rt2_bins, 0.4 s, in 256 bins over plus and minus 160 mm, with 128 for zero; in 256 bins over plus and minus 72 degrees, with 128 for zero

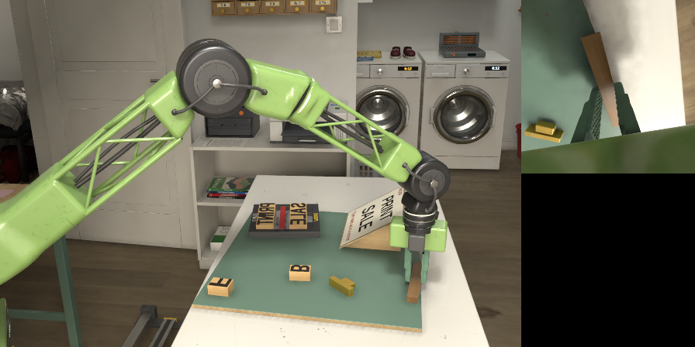R 999 -211 17, 0 0 -100, 73 -68 0, 21. Base. Camera 284 -1084 651, 37 87 -33, 92 -40 -3

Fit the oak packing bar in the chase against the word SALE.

0 128 128 134 128 128 128 216 128 128 128
